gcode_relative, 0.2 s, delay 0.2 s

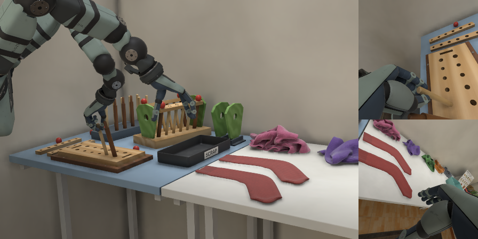R 542 -239 253, 0 0 -100, 100 1 0, 81, tips 13 -10 103, 18 89 104, 3 90 105, -11 90 102. L 391 223 138, 19 23 -95, 93 -36 9, 3, tips 12 -29 104, 21 -49 106, 5 -41 105, -9 -36 47. Base. Camera 227 -1532 531, 24 95 -21, 97 -26 -4

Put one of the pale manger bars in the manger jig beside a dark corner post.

T2 G91 G1 X-2.8 Y-3.0 Z15.6 A0.0 B0.0 C0.0 S7.5
T2 M100 (thumb) -0.2 3.0 0.2
T2 M100 (index) 0.0 -3.1 0.4
T2 M100 (middle) 0.0 -2.3 0.0
